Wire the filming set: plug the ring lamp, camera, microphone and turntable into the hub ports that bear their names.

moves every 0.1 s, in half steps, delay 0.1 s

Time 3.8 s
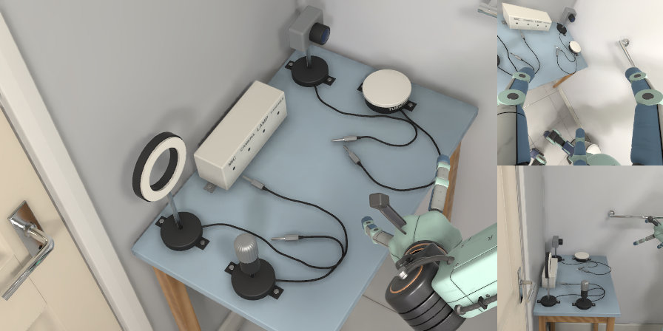C553 R529756416512555583598479500142t500418647i571541647m429541647e589665365

hold
B505500500
B517500500
B532500500
B545500500
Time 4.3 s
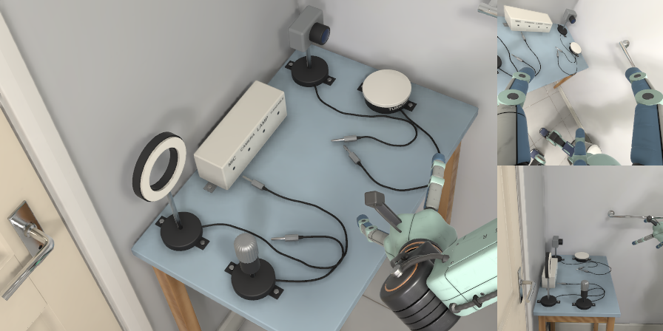C553 R525755417512555583598479500142t500418647i571541647m429541647e586665366

B553500500
B554500500
B547500500
B536500500
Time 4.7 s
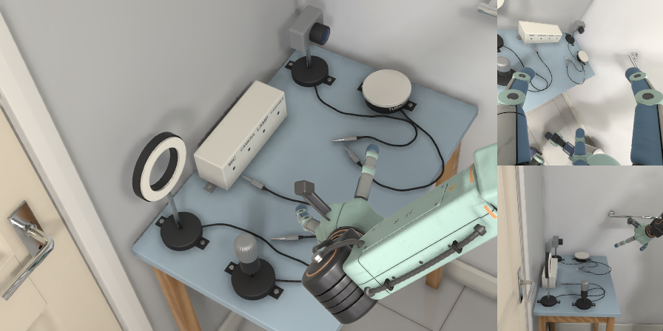C553 R500756424512555583598478500142t500418647i571541647m429541647e560665373

B522500500
hold
hold
hold
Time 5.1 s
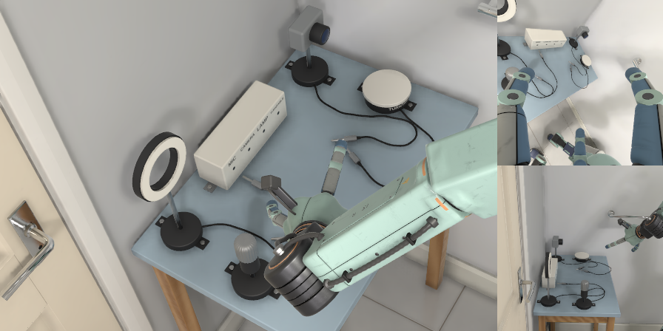C553 R494756426512555583598478500142t500418647i571541647m429541647e554665375

hold
hold
hold
hold
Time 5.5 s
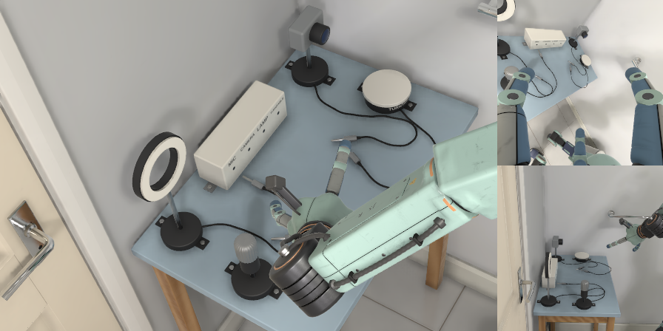C553 R495756426512555583598479500142t500418647i571541647m429541647e555665375

R503506512494498508500t500503500i497498500m503498500
R503514526485496517500t500512500i490494500m510494500
R504522536479494523500i490494500m510494500
R506530540477494527500t500510499i491495499m509495499
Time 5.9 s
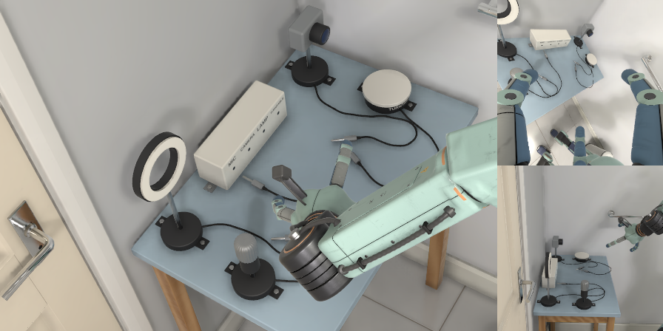C553 R495758429505562579599487503131t500426647i564537647m436537647e558664376

R506536540477496527500t500506500i491495500m509495500
R504538540477496525500t500505500i490495500m510495500
R504538538479498523500t500505500i490494500m510494500
R506540536479498523500t500507500i490494500m510494500
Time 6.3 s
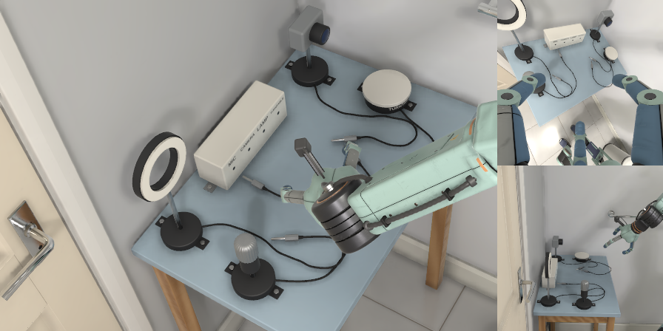C553 R496768439489575565599510506105t500436647i551529647m449529647e565662378

R504542534479498521500t500508500i490494500m510494500
R504542532477500519500t500508500i490494500m510494500
R504542532477502519500t500508500i490494500m510494500
R504544532479502521500t500509500i490494500m510494500
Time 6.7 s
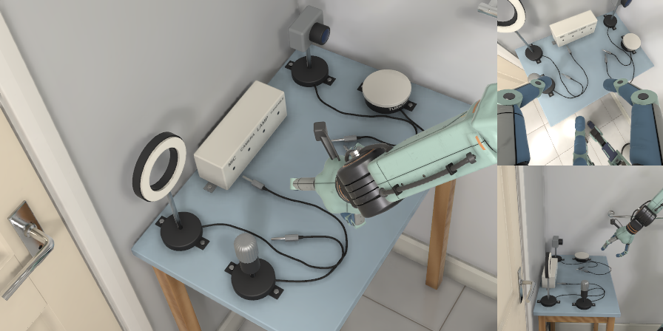C553 R497776445478581554597524503083t500445647i540523647m460523647e565663380

R504546532479502519500t500509500i489494500m511494500
R505546530479504519500t500511500i489494500m511494500
R505548530477504519500t500512500i489494500m511494500
R505548528477504519500t500512500i489494500m511494500
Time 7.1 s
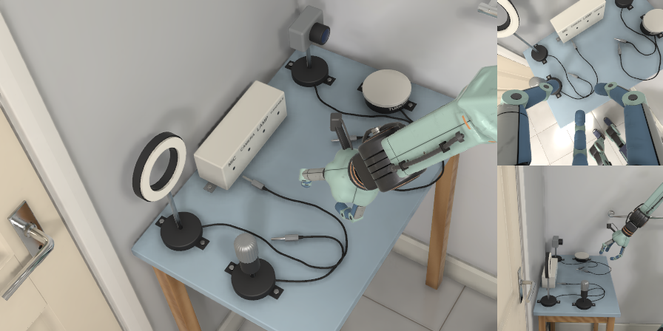C553 R498788452465585539592540494051t500459647i526515647m474515647e559666390

R505546528479504521500t500512500i495497500m505497500
R505548526479504521500t500513500i496497500m504497500
R503548526479504521500i499499500m501499500
R503548524479504521500t500507497i487493495m513493495
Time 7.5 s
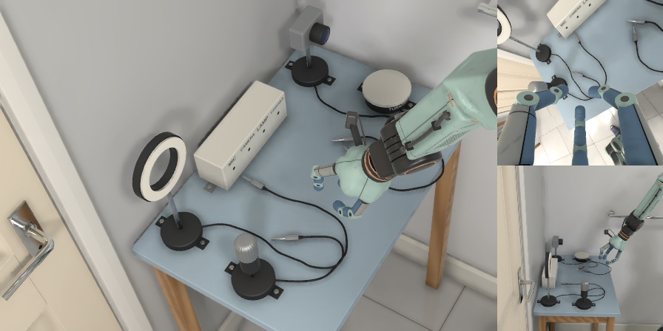C553 R499797457455585528585551485032t500473647i520511647m480511647e555670399

R505544522481504519500t500504500i499500500m501500500
R505538516483504515500t500508498i491495496m509495496
R502522508490502510500t500501502i505503502m495503502
Rt500499501
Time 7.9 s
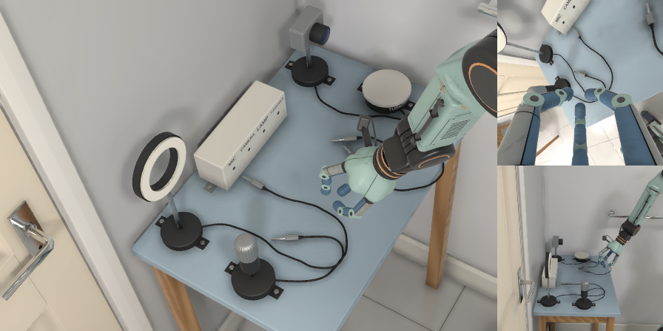C553 R499806461445581518577558475016t500481645i513508645m487507645e551677412

hold
hold
R486516505502492500500
R469534511502484500500
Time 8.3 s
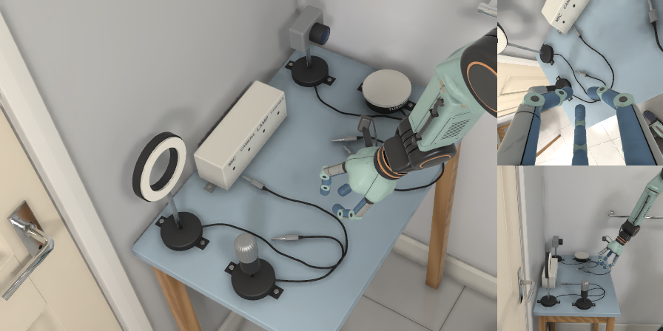C553 R498808461443581517577559477026t500479647i518511647m482511647e550679414

R461554512500478498500
R459566514500476498500
R463576512500474500500
R467576510500476500500
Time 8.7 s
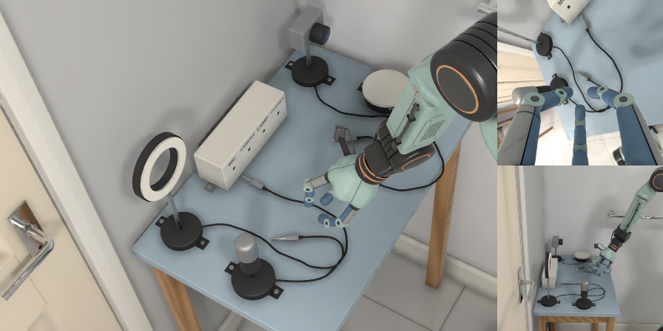C553 R490819463442581508581558489027t500479647i518511647m482511647e544688422

R476564509500480500500
R484552507500484502500
R492528504500492502500
R498508502
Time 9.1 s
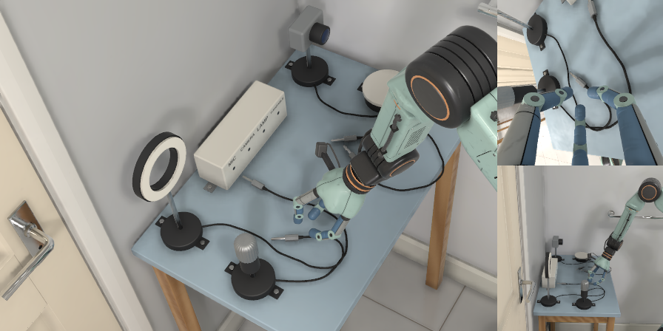C553 R485833465441581499581559501027t500479647i518511647m482511647e538702432

hold
hold
R480514499502502504500
R462528500502502508500
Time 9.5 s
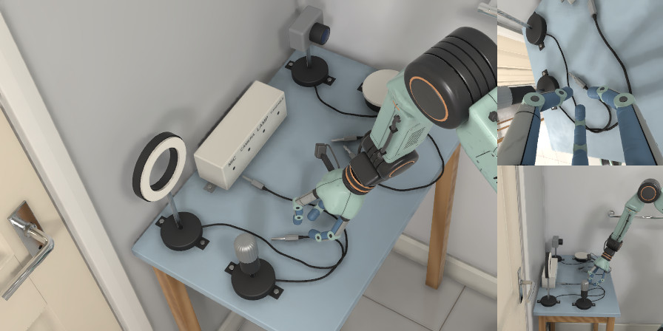C553 R485833465441581500581559501027t500479647i518511647m482511647e538702432

R464536500500502508500
R476536499
R488528499500502502500
R494518500t500505500i495497500m505497500
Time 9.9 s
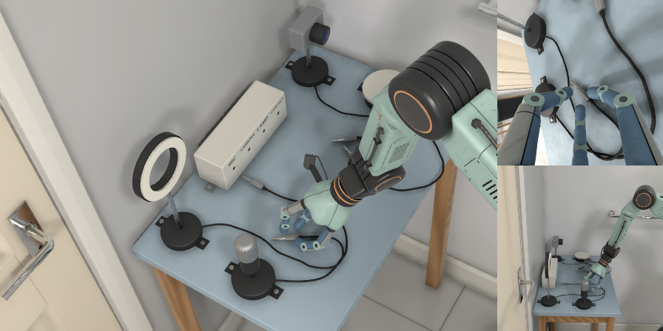C553 R478841465438578500578562500027t500479647i518511647m482511647e534710434

R498512500
R500508500t500505500i495497500m505497500
R500506500t500505500i495497500m505497500
R500506500t500505500i495497500m505497500
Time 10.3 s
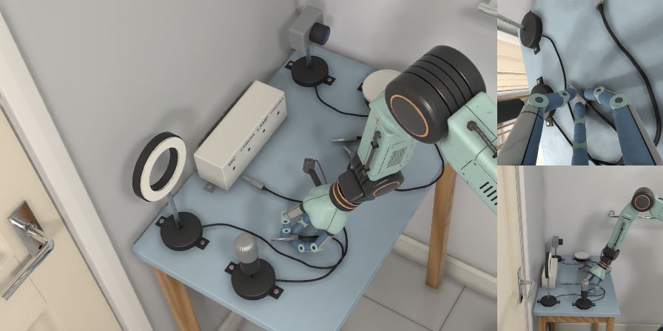C553 R478843465437578501578563499014t500485647i513507647m487507647e532713435

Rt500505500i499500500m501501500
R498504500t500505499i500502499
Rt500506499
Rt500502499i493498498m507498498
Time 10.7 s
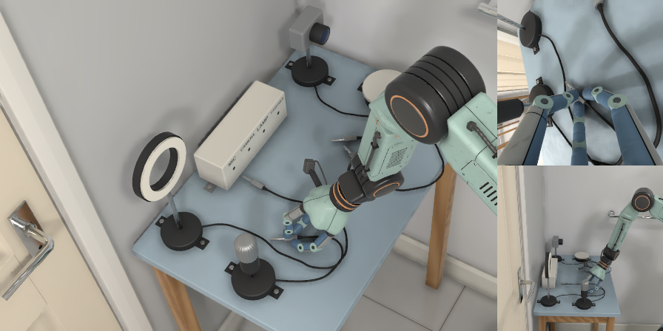C553 R477843465437578501578563499009t500490647i513506647m487506647e532713435

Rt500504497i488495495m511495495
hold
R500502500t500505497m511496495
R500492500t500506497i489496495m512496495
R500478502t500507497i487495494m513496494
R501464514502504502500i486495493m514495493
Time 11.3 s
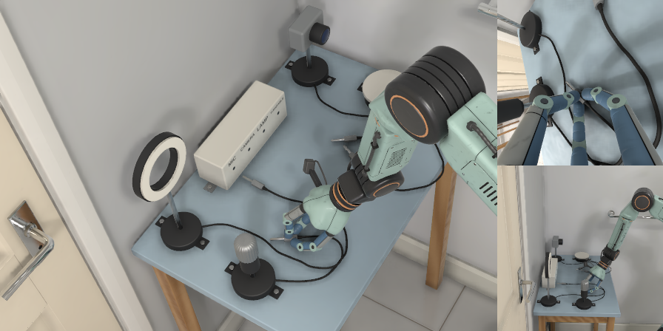C553 R478843465437578501578563499007t500492645i512505647m488504647e533713435

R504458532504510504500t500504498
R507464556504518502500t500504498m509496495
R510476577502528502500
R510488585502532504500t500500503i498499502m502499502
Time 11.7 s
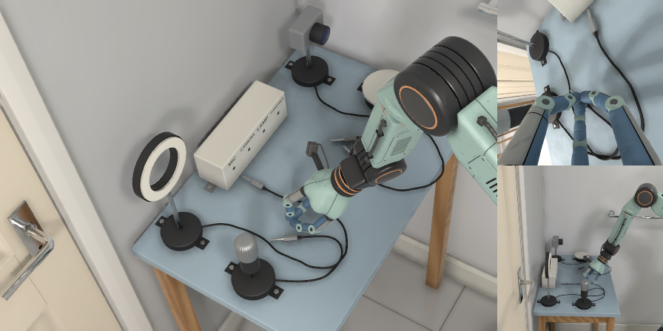C553 R479835472436577507577564495000t500494644i507504645m493504645e536708434

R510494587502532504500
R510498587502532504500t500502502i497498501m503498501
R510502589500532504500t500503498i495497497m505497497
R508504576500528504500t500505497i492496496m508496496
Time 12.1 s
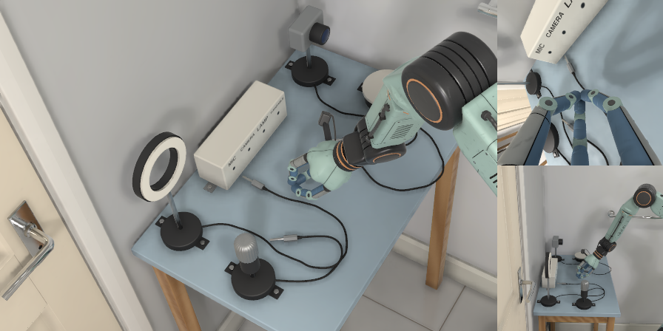C553 R481833494438575525570567475000t500494648i508504648m492504648e539711439

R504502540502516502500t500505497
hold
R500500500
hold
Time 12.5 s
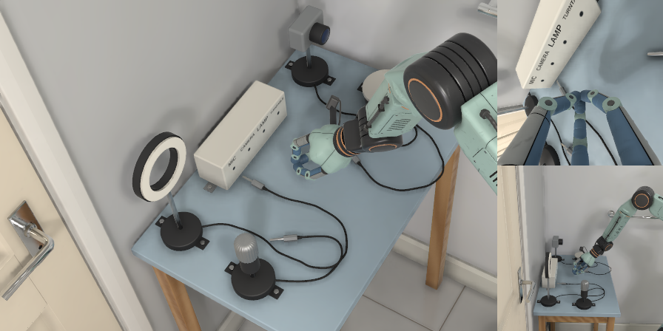C553 R482834502440574531567568469000t500494647i507504648m493504648e539713440

hold
R503492474500492498500t500503499i495498497m505498497
R505486444498482494500t500495499i502502498m498502498
R508482420498472492500t500487500i509506499m491506499
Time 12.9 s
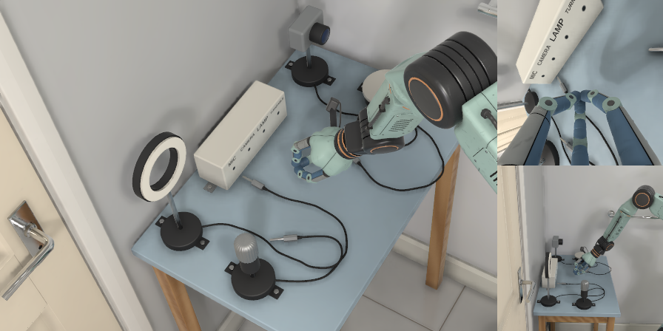C553 R483832496440575527570566473000t500493647i508504647m492504647e539710438

R511484404496466492500t500485500i511507500m489507500
R511490396496464492500m490506500
R509496398496464492500t500496500i505502500m495502500
R508506412494468492500
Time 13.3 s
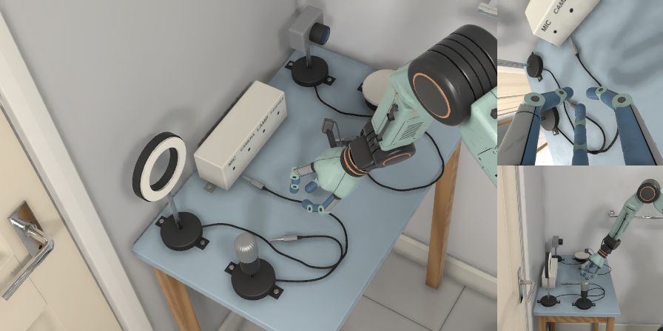C553 R485830477439578513578562489025t500479647i517510647m483511647e540703434

R505512434494474494500
R504512464496484496500
R501504488
hold
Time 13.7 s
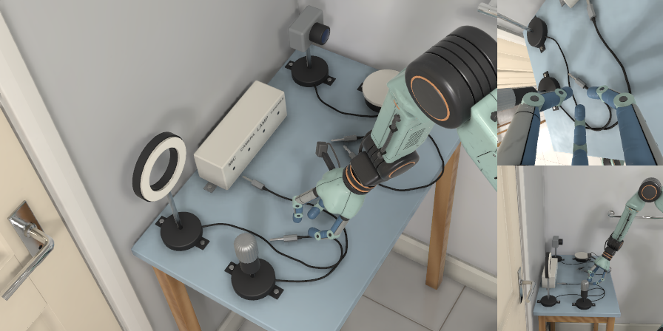C553 R486832465441581501581559499026t500478647i518510647m482510647e538701431

R500500500
R498502502
R486510501500498504500
R474518501500496506500
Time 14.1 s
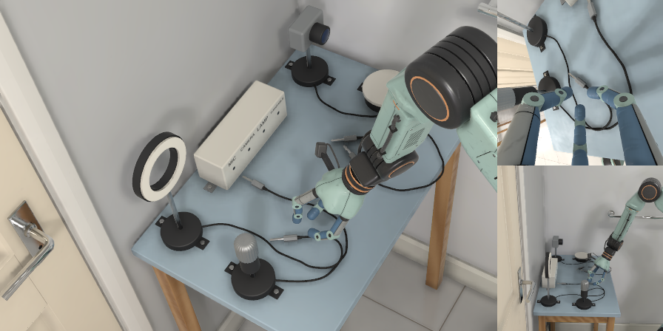C553 R485832465441581501581559499026t500478647i518510647m482510647e538701431

R468528500500494506500
R470536499500494506500
R478534499500496504500
R486528499500498502500
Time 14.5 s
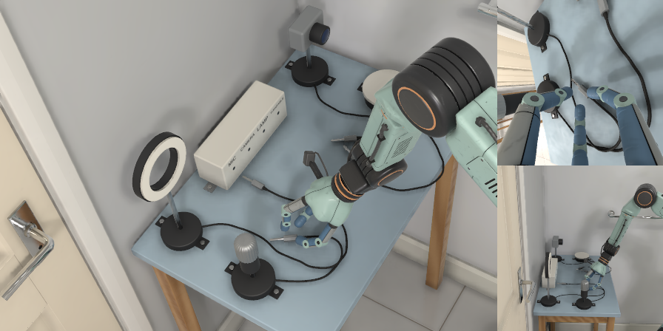C553 R478839464438578498578562502026t500478647i518510647m482510647e535708434

R492522500500498502500
R496518500t500505500i496498500m504498500
R498512502
R500508500t500505500i496498500m504498500
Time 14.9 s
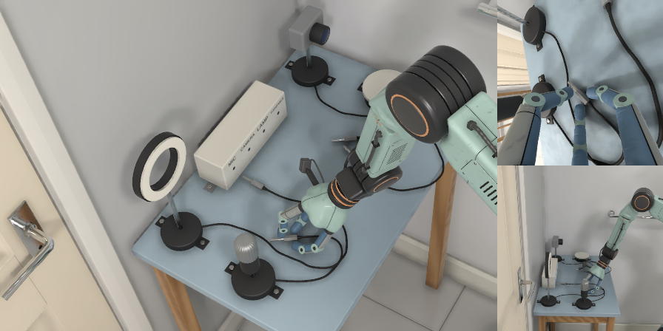C553 R477843465437578497577563503020t500482647i516508646m484508646e533714436

R500508500t500505500i496498500m504499500
R500508500t500505500i496499501m504499501
R500508500t500505500i500502501m500502501
hold
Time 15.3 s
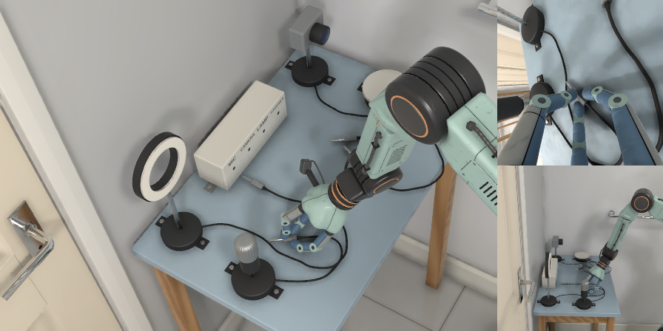C553 R477844465437577497577563503011t500487647i513505646m487505646e533715436

Rt500503498i495500498m505501498
Rt500506496i491498496m509498496
Rt500509495i488496494m512496494
Rt500508496m511497495
R500502500i489497495
R500494500
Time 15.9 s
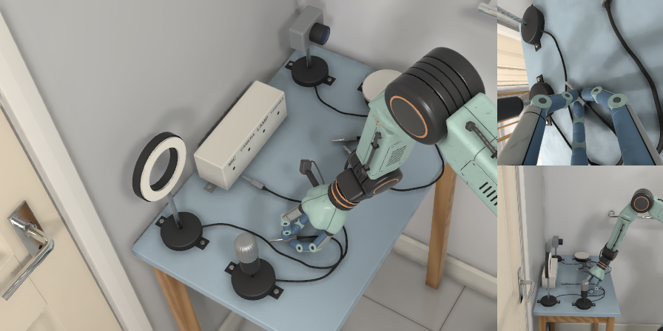C553 R477844465437577497577563503009t500488646i512504645m488504645e532715436

R500484500
R500474500t500505498i488496495m512496495
R500468500i488496494m512496494
R500478500t500503499
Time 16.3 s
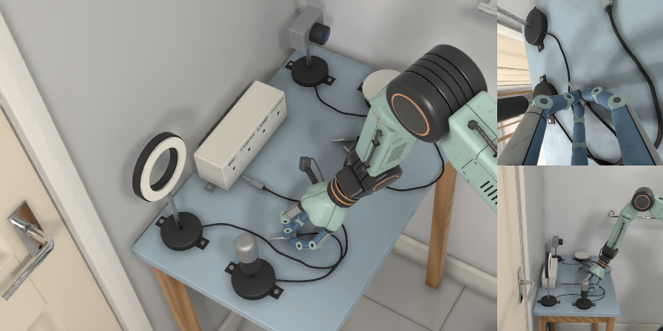C553 R477841465437578497577563503007t500492645i512505646m488505646e533712435

hold
Ri487497494m513497494
R500498500
R502498502500502500500
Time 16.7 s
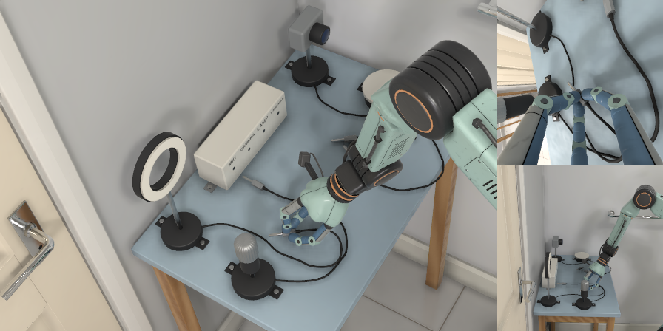C553 R477838465437578497578563503007t500492645i512505646m488505646e534710434

R503492516500508500500
R504484534502514502500t500502499
R507482558502524504500m513497494
R508486576502532504500i487497494
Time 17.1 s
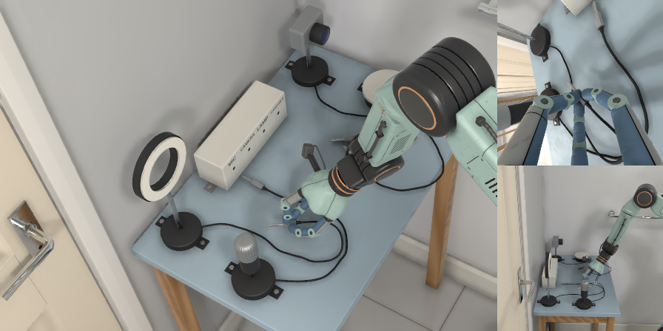C553 R478836470436577503577564497007t500492645i512505646m488505646e535709434

R510494585502534504500
R510498589502534504500
R510500589502532504500i486498493m513498493
R510500587504532506500
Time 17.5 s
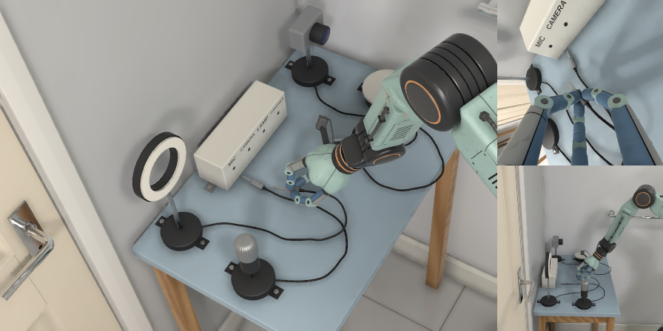C553 R480834489437575519572566479007t500492645i512505646m488505646e538710438

R510502587504534506500i487498494m513498494
R510504585502532508500t500501499
R509504570502526506500
R505502552502518504500
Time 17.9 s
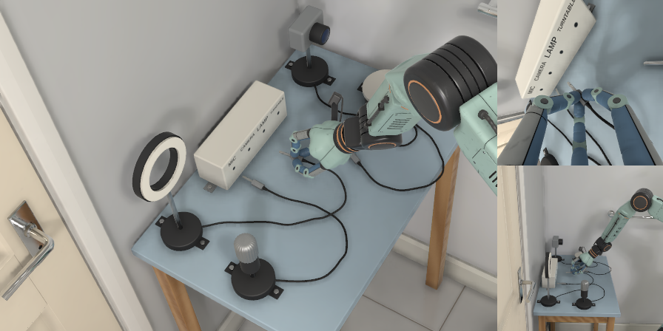C553 R482835508439572535562570464007t500492645i512505646m488505646e539716442

R503500528502510504500t500501500
R502500508502504502500
hold
Ri486498493m514498493
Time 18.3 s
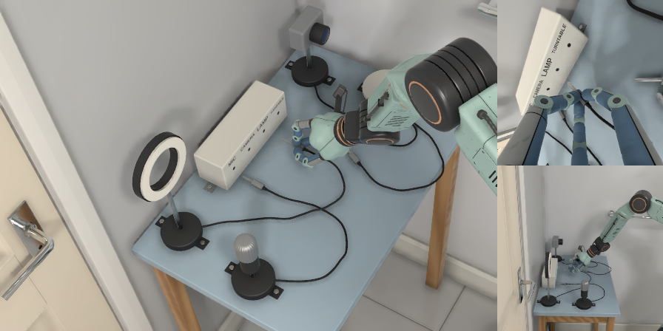C553 R483835514441570539558571461007t500491645i512505646m488505646e540719444

R496500500
R484498509498502498500t500500499
R471498521498502496500
R467500522498500496500t499500500
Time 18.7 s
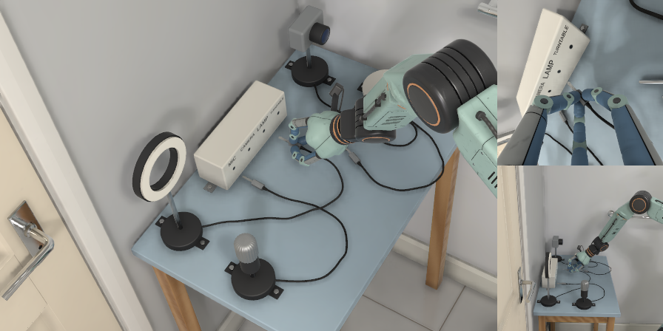C553 R481835515442571539558570460007t500491645i512505646m488505646e539719444

R469500519498500498500
R477500515
R483500511
R488498509
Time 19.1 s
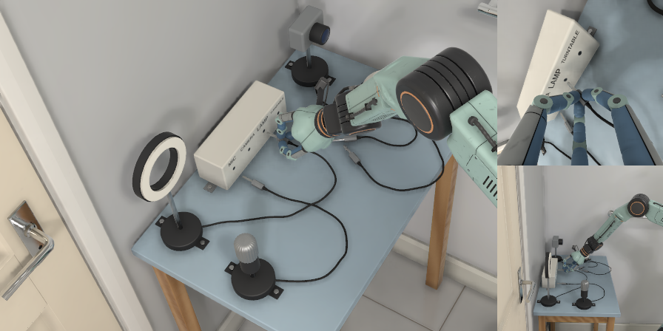C553 R474835519443572539559569459007t500491645i512505646m488505646e537724444

R488498507
R486498509
R485498511
R485498511
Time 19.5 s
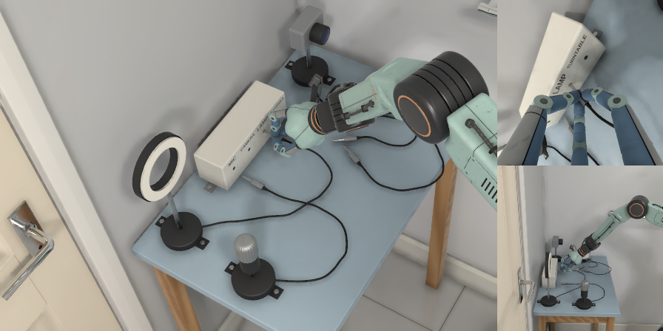C553 R472835521443572539559569459007t500491645i512505646m488505646e536725444

R486498509
hold
R494500502t500504498i490494495m511494495
hold
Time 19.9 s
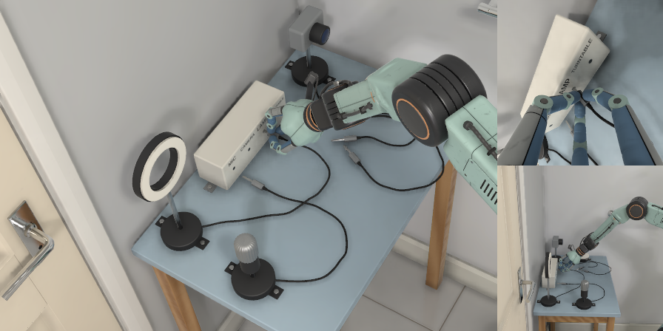C553 R470835522443572539560569459008t500492645i511507646m488507646e536727444

R496500502
Rt500502499i491496496m508496496
R498502498506500508500t500501500i497499499m503499499
R502504494511500519500t500498500i501501500m499501500
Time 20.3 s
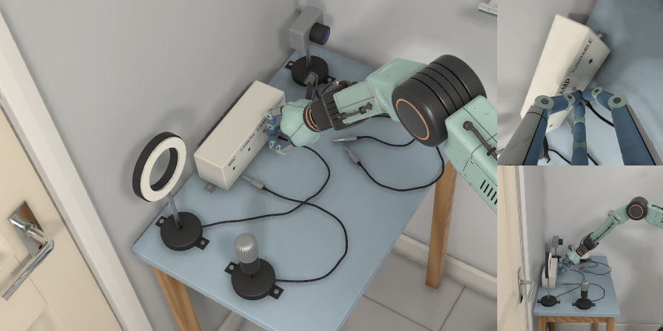C553 R470835522441570540558571460007t500494644i512506646m488506646e536727444

R506508496515500523500t500496501i502502500m497502500
R506510496517500523500t500495500i503502499m496502499
R506510496515502523500m497502500
R508510496515502523500t500498500m500501500
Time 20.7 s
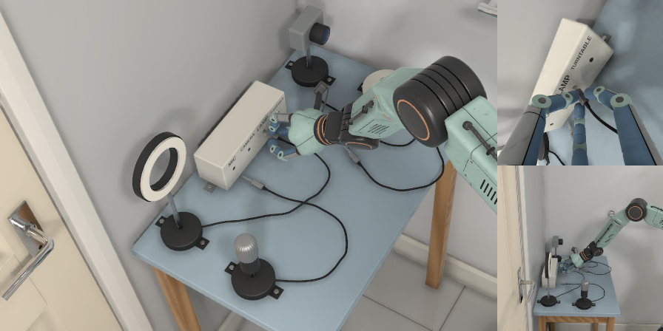C553 R471836521432557546547582468014t500489644i515507646m485508646e536729446

R508514498515500523500t500496501i500501501
R506514498515500521500t500496501m501500500
R504510498509500512500t500496501
hold
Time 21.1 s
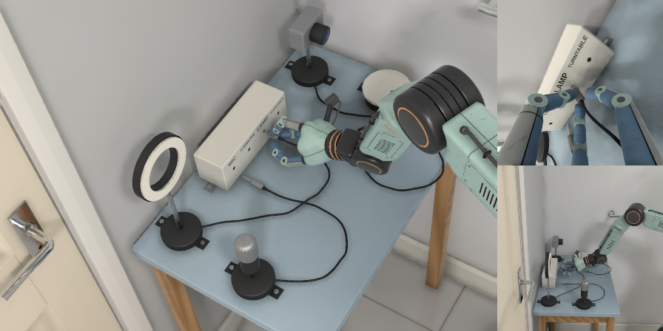C553 R472838521425540552533591477018t500484645i516509647m485508646e537736448

R500502500500500502500
Rt500498501i495498500m503499501
hold
Ri495497500m503498501
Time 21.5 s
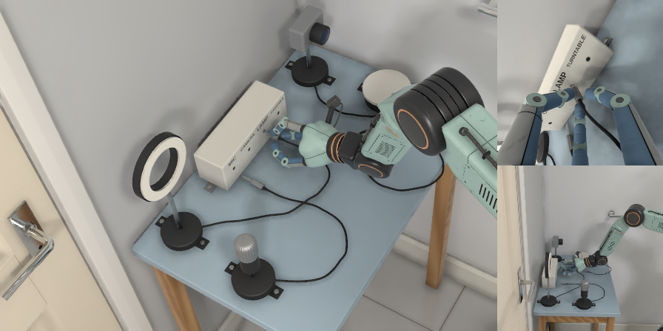C553 R472838521424539552532592477017t500482646i514508647m486508647e537738448

R498500500i495497500m504497500
Ri495497500m505497500
Ri497498499m505497499
Rt500501500m502499499
